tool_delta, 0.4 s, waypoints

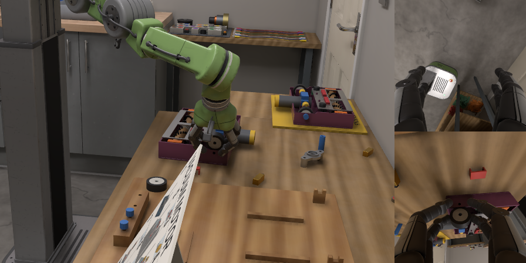R 58 466 1174, 3 86 52, -98 -7 17, 26, tips 18 -21 146, 18 21 146, -18 26 147, -18 -26 147. L -235 438 2174, 0 100 1, 96 0 29, 126, tips 18 74 147, 18 -74 147, -18 -74 147, -18 74 147. Base. Camera 524, 1 35 94, 100 -4 0

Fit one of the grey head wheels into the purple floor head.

R498501505500517501500i500500500m500460481r500541481 L500500501500500500500 B500500500
